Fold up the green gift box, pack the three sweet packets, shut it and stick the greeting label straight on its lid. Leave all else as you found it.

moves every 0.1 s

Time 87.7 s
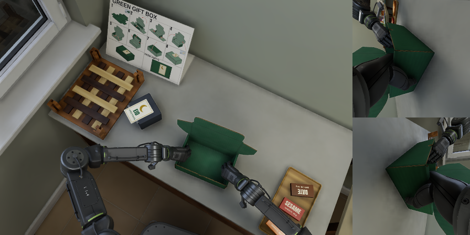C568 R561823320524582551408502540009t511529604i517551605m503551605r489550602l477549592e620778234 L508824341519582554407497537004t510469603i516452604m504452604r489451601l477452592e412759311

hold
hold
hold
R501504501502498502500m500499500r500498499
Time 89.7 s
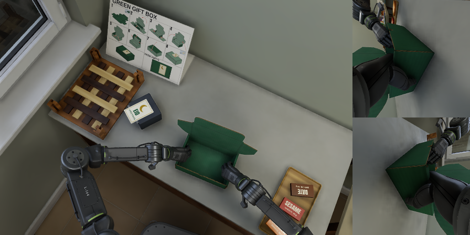C568 R561823320523583551408501539010t510528604i517551605m503550605r490550602l476548592e620777234 L509824340519582554407497537004t510468603i515452604m504452604r489451601l477452592e413759312

hold
hold
hold
hold
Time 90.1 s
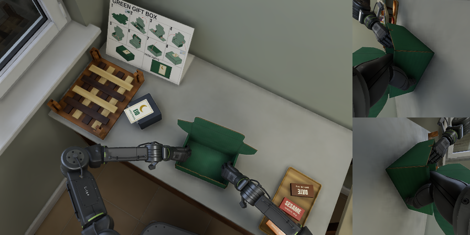C568 R561823320525582551408502540010t510528604i517551605m503550605r490550602l477548592e620777235 L509824341519582554407497537004t510468603i515452604m504452604r489451601l477452592e413759312

R501503500502498502500t503515495i500494498m501496499
R502501500503495505500t505525489i500488495m501493497r500497499l501499500
R502499500504493508500t505529486i499487495m501493497r500496499
R502498499504492509500t505529485i499490496l500498499
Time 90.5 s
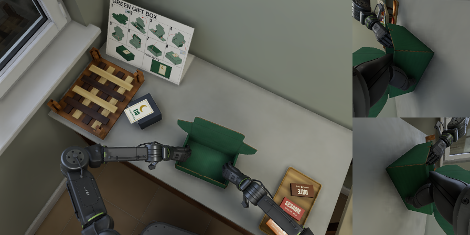C568 R561823321518583553407497536004t511529604i517546603m504547604r490547601l477548592e621776233 L509824341519582554407497537004t510468603i515452604m504452604r489451601l477452592e413759312

R502499498506490512500
R503501498507489514500
R503504499507491512500t505530485r500498499l501499500
R503507499i500493497m499497499 Lt504474487i502515493l499501500
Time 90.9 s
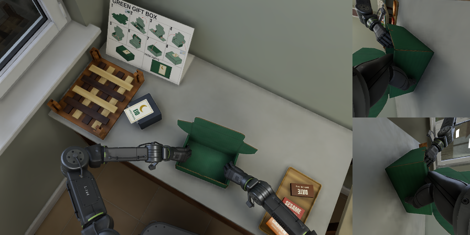C568 R561822321506582557405486529005t511528604i517545603m504546603r490546601l477547591e622773231 L509824340519582554407497537004t510468603i515452604m504452604r489451601l477452592e413759312

Ri500491496m500496499l500499500
R500508497m500496498
Lt506474486i500513494l501502500
hold
hold
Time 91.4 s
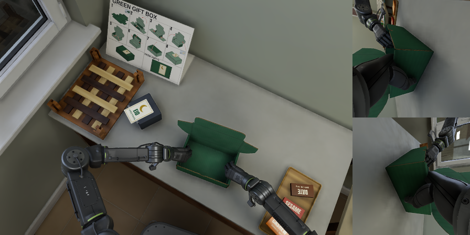C568 R562822321506581558405487528004t513528604i517545603m504546603r490546601l477547592e622773231 L509824340518582554407496536004t511467603i516451604m504451605r489451601l477452592e413759312

R498510495501499502500
R499511495499501498500
R498512495498503494500t504530485
R497511496499503490500
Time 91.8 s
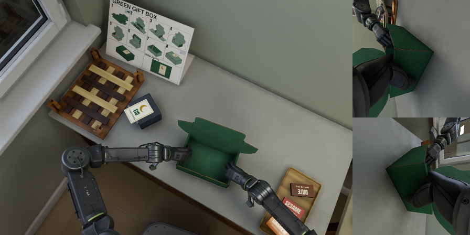C568 R562823321511583555405492532004t511530604i517546604m504547604r490547601l477548592e622773232 L509824340517582555407496536004t511467603i516451604m504451605r489451601l477452592e413759312

R498509498499505490500
R499508500499505491500
hold
hold
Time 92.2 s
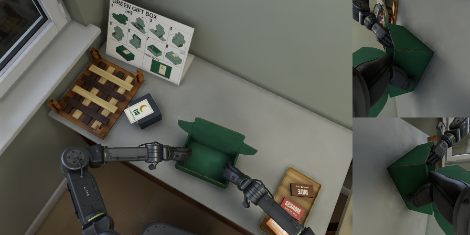C568 R562823320521583552407502536004t511531603i517547604m504548604r490548601l477547592e621775234 L509824341518582554407496537004t511468603i515451604m504451605r489451601l477452592e413759312

R501507501501501498500
hold
hold
hold
R500508501501502500500t504522490i500491497m500496499r500499500
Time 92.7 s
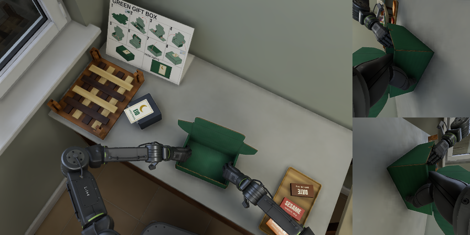C568 R562823320522582552407502536004t511531603i517547604m504548604r490548601l477547592e621775234 L509824340518582554407497537004t511468603i515451604m504451605r489451601l477452592e413759312

R499510501501503500500t504518492i500494497m500497499
R499511501t503515494i500496498m500498499
R500511501500503498500t503512496i500497499m500499500r500499500 Lt506473486i501512495m500507497l500501499
R500511501499503497500t503511496i500498499l501500500e498503504
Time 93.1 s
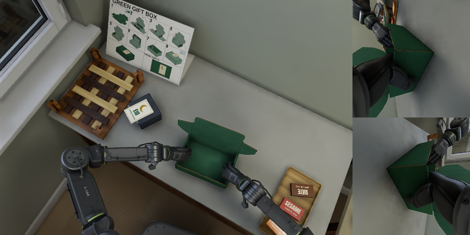C568 R561823320523582552408501538005t511530603i518547604m504548604r490548602l476547592e620776234 L509824341518582554407497537004t511468603i516452604m503451605r489451601l477452592e413759312

R500510501t503510497i500498500
R500507501t503509498i500499500m500499500r500499500 Ll501502499
R500504501501500499500t503508498
hold
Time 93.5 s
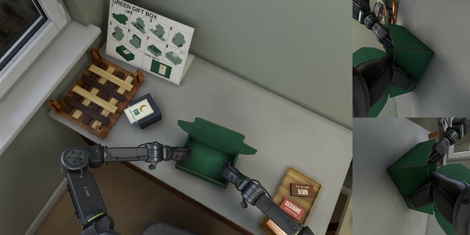C568 R561824320524583551408503540006t510530604i518548604m504548604r489548602l477548592e620775235 L509824341518582554407497537004t511468603i516452604m503451605r489451601l477452592e413759312

Rm500499500
Rt503507498i500499500
Ll500501500
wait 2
R501503500503496505500
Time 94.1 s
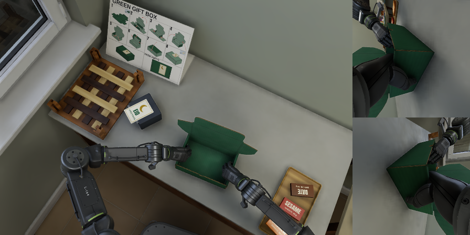C568 R561823320524582551408503539006t510530604i518548604m504549605r489548602l477548592e620775235 L509824341518582554407497537004t511468603i516452604m503451605r489451601l477451592e413759312

R502501499505491511500
R503500499507488515500
R504501499508488516500
R506505500507492512500
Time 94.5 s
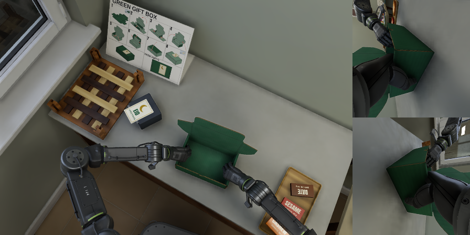C568 R561823320508582556405489529008t511527604i518548604m504548604r490547602l477548592e622772232 L509824341519582554407497537004t511468603i516451604m503451605r489451601l477451592e413759312

R505509500
R502511499502500500500
R499512498499503494500
R497512497497505492500
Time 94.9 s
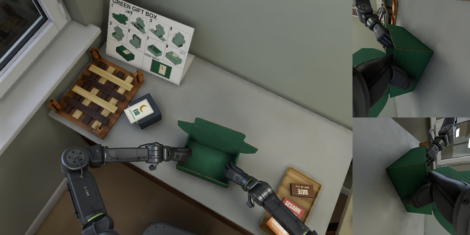C568 R562823321508582557406488531008t511527604i518547604m504548604r490547602l477548592e622772232 L509823340518582555407496536004t512467603i516450604m503450605r489450602l477451592e413759312

R497512498497505491500
R498511500499505492500t503510498i500499500m500499500
R499510501500504493500
R500506501501504494500
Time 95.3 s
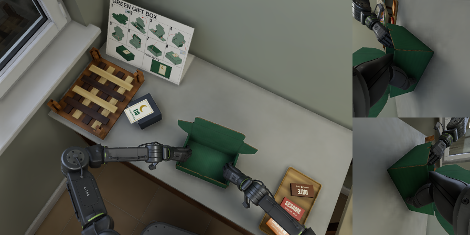C568 R561824320518583552407497536006t509529604i518548604m504548605r489548602l477548592e621774234 L509824341518582554407496536004t511467603i516451604m503451605r489450602l477451592e413759312

R500503501501504494500
R500502501
hold
R500503501501501498500
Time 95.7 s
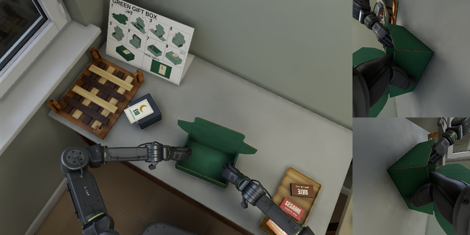C568 R561824320524582551408502539006t510530604i518548605m504548605r489549602l477548592e621775235 L509824341518582554407497537004t511467603i516451604m503451605r489450601l477451592e413759312

Rl500499500
hold
hold
Rt504515494i499494497m500496498r500498499 L499501500t503486495i500507498m500504499r500501500l500501500
R500504501t506525488i499489495m500494497r501496499l500498499 L499500500t500501500i500501500m500501500r500501500l500501500
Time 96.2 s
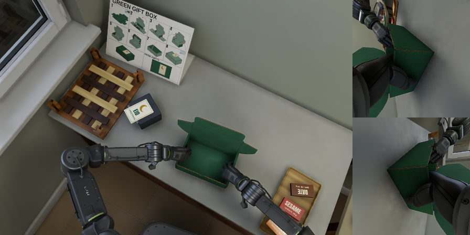C568 R561824320524582552408502540005t510530604i518548604m504548605r489548602l477548592e621775235 L509824341518582554407497537004t511468603i516451604m503451605r489450602l477451592e413759312

Rt506529485i499487494m500492496r501496498 Li500499500m500499500r500499500l500499500
Rt506529485i500487494 L499500501t500501500i500498500m500498500r500498500l500498500
Lt500501500i500497500m500497500r500497500l500497500
Li500497500m500497500r500496500l500496500
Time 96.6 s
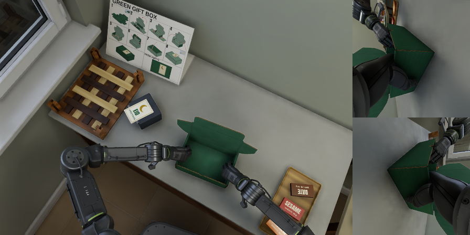C568 R561824320525582551408503540004t510531604i518547604m503548604r490548602l477548592e620775235 L509823341519582554407497537009t511471604i516449604m503449605r489449602l477450592e412759311

Rr500497499 L499497500t501510500i500491501m500492500r500491500l500491500
L498491500t501514500i501487501m500489500r500491500l499487500
L499479503495499498500i501490500r500491500l500489500
L499467506490498497500t501506500i501496500
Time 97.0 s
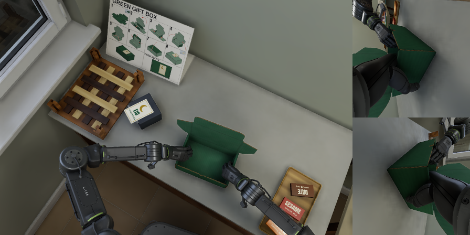C568 R561824320525582551408503540004t510531604i519547604m503548604r490548602l477548592e620775235 L508821341519582554407498537032t512483604i517437605m503438605r489439602l477437592e412757311

L499454508485496496500
L496446508481494495500
L487447508479494494500
L478455509478495493500
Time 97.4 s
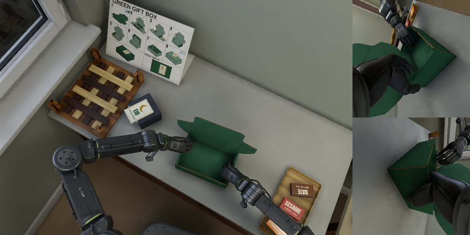C568 R561824320525582552408503540004t510531604i519547604m503548604r490548602l477548592e620775235 L507806343521590539405509530035t513485604i517436605m503437605r489436602l477435592e409750310

L468467511477496493500
L462476514477497493500
L464484513480498494500
L470489511485499495500
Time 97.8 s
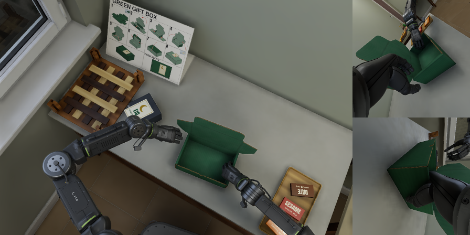C568 R561824320525582551408503540004t510531604i519547604m503548604r490548602l477548592e620775235 L496797347527595517405523523035t513485604i517436605m503437605r489436602l477435592e403752305

L481494507490500497500
Rl501498500
hold
hold
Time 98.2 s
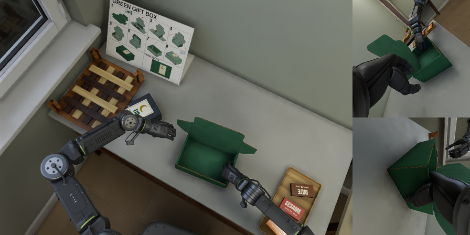C568 R561824320525582551408503540004t510531604i519547604m503548604r490548602l478548592e620775235 L491795348530595508406527521035t513485604i517436605m503437605r489436602l477435592e401753304

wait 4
L500500500
hold
hold
hold
L503493498498496499500t500495500i500505500m500505500r500505500l500503500
L507485496495492498500
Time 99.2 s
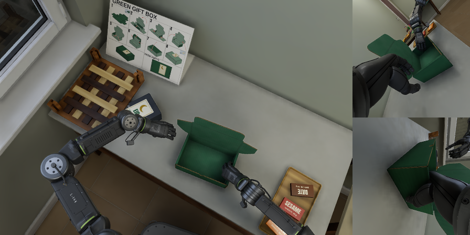C568 R561824320525582552408503540004t510531604i519547604m503548604r490548602l478548592e620775235 L491794348530595508406528518030t513482604i517439605m503439605r489439602l477436592e401753304

L511474493491488496500i500505500l500503500e498489497
L515467491488484495500t500498500i500502500m500501500r500502500l500503500e497484497
L517462490486482494500t501489498i500506499m500503499
L518460489486481494500t500501500i500501500m501500500
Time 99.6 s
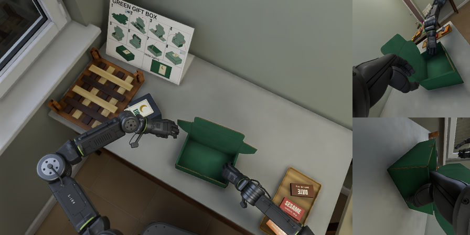C568 R561824320525582552408503540004t510531604i519547604m503548604r490548602l478548592e620775235 L495786346533594502406533501022t513478604i517443605m503442605r489441602l477439592e400749303

L519460490486481493500t500493499i500505499m500503500
Rt505529485i497487494r500496499l501497499 L521462490486481493500t499504501i500498500m500499500
L524464492485481493500
L526467494485481493500m500499500
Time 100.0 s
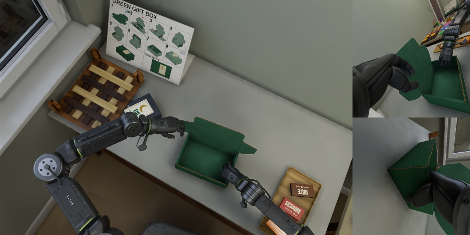C568 R561824320525582551408503540004t509531604i515547604m503548604r489548602l477547592e620775235 L503772343541591494412538472022t512478604i517444605m503442605r489442602l477440592e400743303

Ri501488495 L529470496485481493500
L532473498486480493500e517469506
L535475499486480493500e522463506
L537477501486480493500e528458506
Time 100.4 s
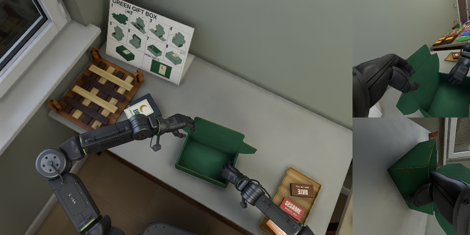C568 R561824320525582551408503540004t509531604i517547604m503548604r489548602l477547592e620775235 L514763342549586490424538447023t512479604i517443605m503442605r489442602l477440592e405734305

L539479501485481493500e533454504
L539479502485481493500e536454502
L540480502485480493500e539460502
L541481503486480493500
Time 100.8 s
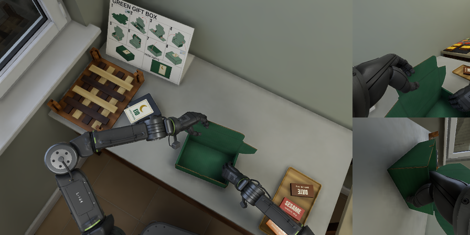C568 R561824320525582551408503540004t509531604i517547604m503548604r489548602l477547592e620775235 L527756343558581488440532427023t512479604i517443605m503442605r489442602l477440592e416720306

L544483502485480493500
L548488501486481493500
Rr501495498l500498499 L553500497488483494500
L555513494490486495500t500498500i500501500m500502500r500502500l500502500e550513520
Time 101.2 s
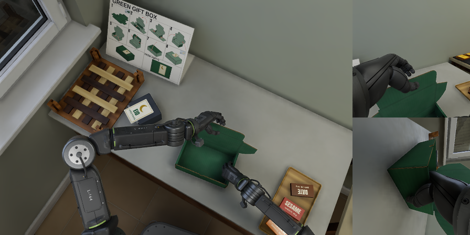C568 R561824320525582551408503540004t509531604i517547604m503548604r489548602l477547592e620775235 L541753344564576489456525414023t512479604i517443605m503442605r489442602l477440592e430716309

L548520492t500496500i500503500m500504500r500504500l500504500e545517518
L536521492t500496500m500504500r500504500l500504500e534517514
L521515494t500496500i500503500m500504500r500504500l500505500e520513509
Lt500497500i500503500m500504500r500504500l500505500e510508505
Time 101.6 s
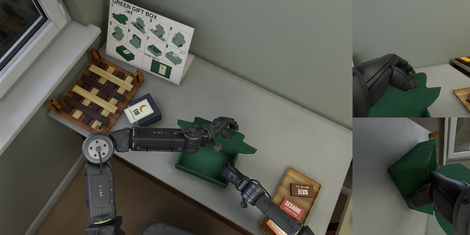C568 R561824320525582551408503540004t509531604i517547604m503548604r490548602l477547592e620775235 L554759342567573490463521409015t512475604i517446605m503447605r489446602l477444592e442720314

L503503498t500497500i500503500m500504500r500504500l500506500
L500501499t500497500i500504500m500504500r500504500l500506500
Lt500496500i500504500m500504500r500504500l500506500
Lt500496500i500504500m500505500r500504500l500506500
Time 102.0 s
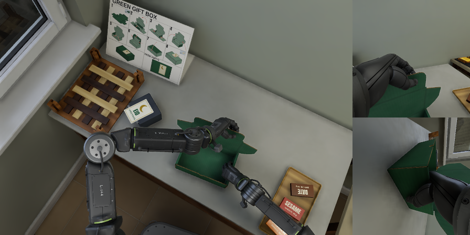C568 R561824320525582551408503540004t509531604i517547604m503548604r490548602l477547592e620775235 L555760341567573490463521409006t512470604i517451605m503452605r489452602l477453592e443721315

Lt500496500i500504500m500505500r500504500
Lt500496500i500504500m500505500r500504500
Lt500496500i500504500r500504500
Lt500501500i500504500m500499500r500503500
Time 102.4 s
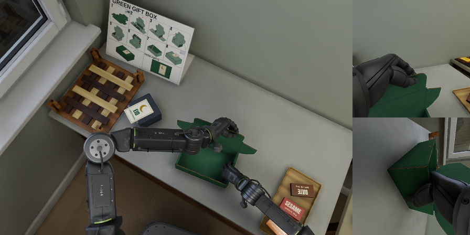C568 R561824320525582551408503540004t509531604i517547604m503548604r490548602l477547592e620775235 L555760341568573490463521409000t513468605i518454606m503456606r489456602l477456592e443721315

Lt501488496i500505498m501503498r500504500l500503500
Lt503476489i499511495m501507496
L499501497503500499500t504468482i499515492m501509495r501505498
L497502492509500496500t504470483r501506497l500502499
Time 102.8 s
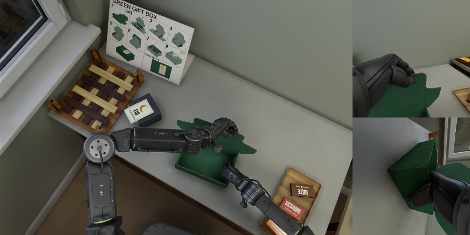C568 R561824320525582551408503540004t509531604i517547604m503548604r490548602l477547592e620775235 L555760341568573490463522410000t513465604i516455605m504456605r489458603l477458592e443722315

L494503487514500494500i500516492m500510495l501503499
L493503484517500492500
L493503483519500492500t503472484i501517492e488530508
L493504483519500492500r502505498e490530507
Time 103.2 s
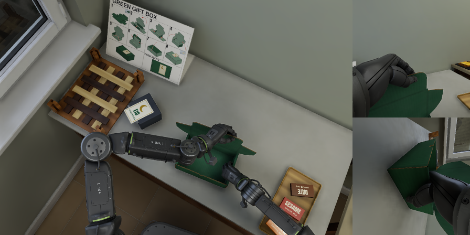C568 R561824320525582551408503540004t509531604i517547604m503548604r490548602l477547592e620775235 L553760336573568504465542416000t514465604i517454605m502457605r489459602l477459592e439730318

L492507480520499491500e493529506
L489512473520500491500e493535506
L488517470521500490500e493538506
L488522470522500490500
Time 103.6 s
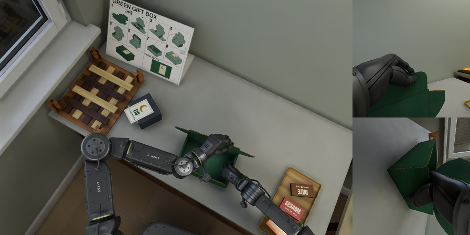C568 R561824320525582551408503540004t509531604i517547604m503548604r490548602l477547592e620775235 L550763329579558519471564429000t515463603i518453606m502457605r490459602l478460592e436739319

L491525476522500490500t500474485i499519490l499501500
L495527485521500491500t502473484i499518491r501504498
L501527499518499492500
L507527514515497495500e510529502
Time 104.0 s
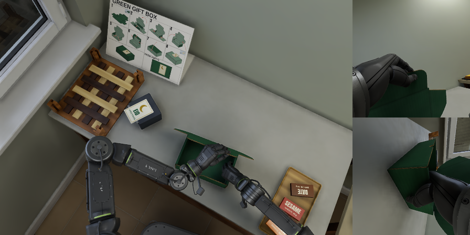C568 R561824320525582551408503540004t509531604i517547604m503548604r490548602l477547592e620775235 L548767323584545530477580445000t517461602i516452606m502456605r490458602l477459592e436752320

Re501499499 L515529531511495497500t500476486r500504498e517523502
L523533550507494499500e523521502
L529540562503494501500e527521502
L528541563501493502500e531521501
